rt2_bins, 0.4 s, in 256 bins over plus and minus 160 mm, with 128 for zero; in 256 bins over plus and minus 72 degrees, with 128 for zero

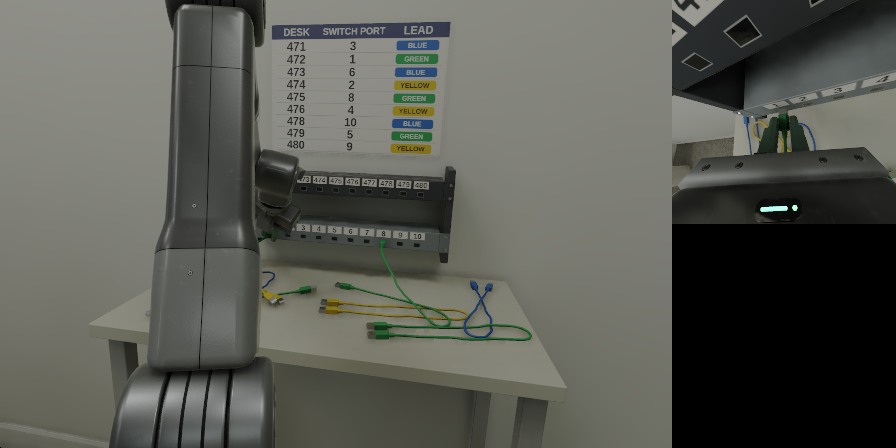R 583 365 906, 49 51 -71, 31 -86 -40, 15. Base. Camera -145 -244 1144, 84 50 -22, 51 -86 3

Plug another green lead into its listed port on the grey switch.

0 135 130 129 128 128 128 254 128 128 128
